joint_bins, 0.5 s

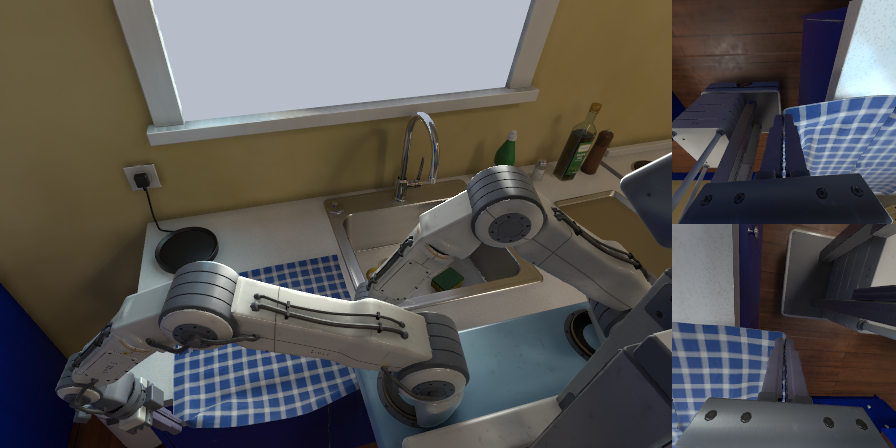R joints -70 47 106 8 32 -28, 401 208 948, -9 -5 -99, -100 -2 9, 3. L joints 76 61 75 4 61 -165, 401 626 947, -2 -31 -95, 100 6 -4, 2. Torso joints 837. Camera 16 396 1783, 72 -19 -67, -25 -97 1

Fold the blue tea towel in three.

130 125 130 131 127 123 0 128 130 123 130 136 128 3 128
